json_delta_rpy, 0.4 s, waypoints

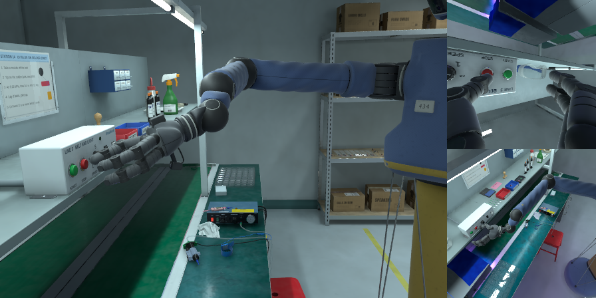R 1191 -273 538, 93 -20 -30, 21 98 1, 111, tips 0 -69 176, 15 64 178, -15 64 178. Camera 1489 451 722, -64 -74 -21, -75 66 -3

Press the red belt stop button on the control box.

{"arm": {"position": {"x": -60.4, "y": 52.7, "z": 20.0}, "rotation": {"roll": 0.1, "pitch": 0.0, "yaw": 0.2}, "grip": 1.00, "thumb": {"thumb_x": 0.0, "thumb_y": -22.7, "thumb_z": 0.0}, "index": {"index_x": 0.0, "index_y": 26.8, "index_z": -0.8}, "middle": {"middle_x": 0.0, "middle_y": 26.8, "middle_z": -0.8}}}
